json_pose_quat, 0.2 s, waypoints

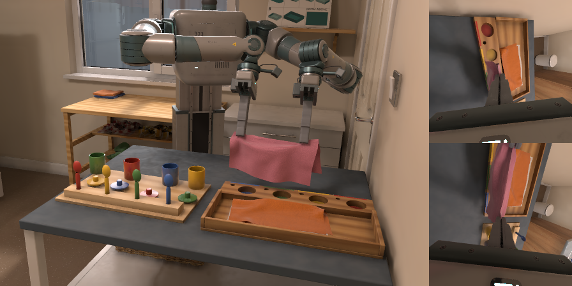R 673 -48 180, 41 -22 -88, 77 -43 47, 2. L 765 107 180, 42 -23 -88, 77 -43 47, 2. Base. Camera 1738 -414 505, -92 25 -30, 25 97 3
{"right": {"position": [0.673, -0.048, 0.180], "rotation": [0.206, 0.835, 0.494, 0.126], "gripper": 0.002}, "left": {"position": [0.765, 0.107, 0.180], "rotation": [0.210, 0.835, 0.493, 0.125], "gripper": 0.002}, "base": [0.000, 0.000, 0.000]}

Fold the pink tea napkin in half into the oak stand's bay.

{"right": {"position": [0.610, -0.052, 0.180], "rotation": [0.145, 0.848, 0.501, 0.089], "gripper": 0.000}, "left": {"position": [0.704, 0.113, 0.180], "rotation": [0.181, 0.842, 0.497, 0.108], "gripper": 0.000}}
